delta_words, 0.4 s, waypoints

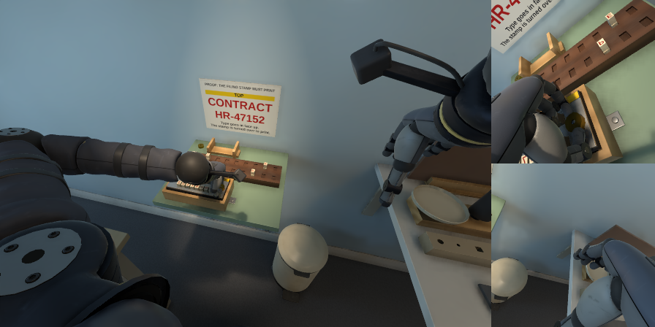R 227 224 217, 0 100 0, 52 0 85, 96, tips 15 -12 123, 21 106 124, 4 106 125, -13 107 122, -28 104 102. L -85 502 411, 0 100 0, -17 0 -99, 10, tips 22 -29 106, 18 -64 108, 7 -45 63, -10 -43 56, -22 -42 51. Camera 1352, 0 69 73, 100 0 0

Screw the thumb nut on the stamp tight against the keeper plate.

R right 0 L right 1 away 1 cw 14 close 10t497478488i505522485m500500500r500500500l501501501
